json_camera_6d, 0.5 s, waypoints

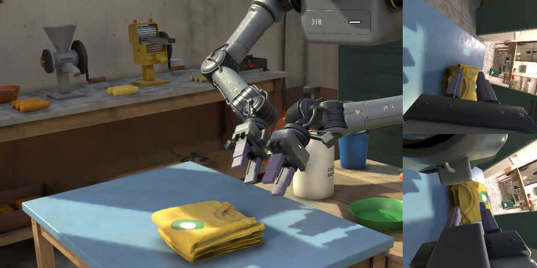R 101 88 1400, -24 69 -68, -57 -67 -47, 44. L 158 110 1301, -40 73 -55, -57 -67 -47, 32. Base. Camera 1337, -6 -97 -24
{"right": {"position": [0.101, 0.088, 1.400], "rotation": [0.782, -0.278, -0.557, -0.574, -0.670, -0.471], "gripper": 0.044}, "left": {"position": [0.158, 0.110, 1.301], "rotation": [0.714, -0.125, -0.689, -0.574, -0.667, -0.474], "gripper": 0.032}, "base": [0.000, 0.000, 0.000]}

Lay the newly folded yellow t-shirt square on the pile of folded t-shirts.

{"right": {"position": [0.092, 0.036, 1.384], "rotation": [0.727, -0.334, -0.600, -0.665, -0.558, -0.496], "gripper": 0.087}, "left": {"position": [0.150, 0.058, 1.285], "rotation": [0.677, -0.162, -0.718, -0.663, -0.558, -0.499], "gripper": 0.087}, "base": [0.000, 0.000, -0.001]}
